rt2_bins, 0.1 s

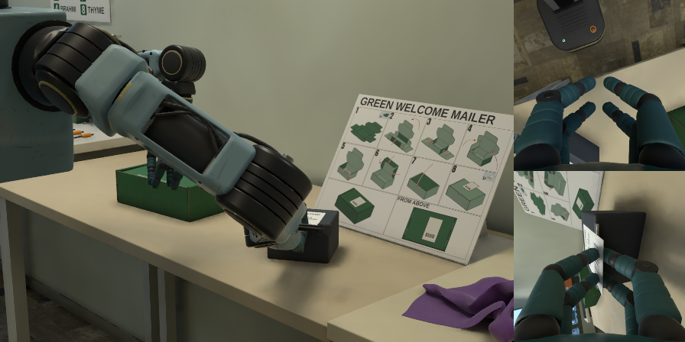R 556 -112 76, 79 53 -31, -26 -17 -95, 0, tips 19 -8 131, 19 7 130, -19 6 131, -19 -8 131. L 404 86 155, -19 6 -98, 33 94 -1, 8, tips 19 12 131, 19 -12 131, -19 -12 131, -19 12 131. Base. Camera -429 -1151 524, 64 74 -23, 76 -65 -1

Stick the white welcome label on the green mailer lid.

0 128 127 132 128 128 128 255 128 128 128 128 128 128 128 128 128 128 128 128 128 128 128 128 128 128 235 128 128 128 128 128 128 128 128 128 128 128 128 128 128 128
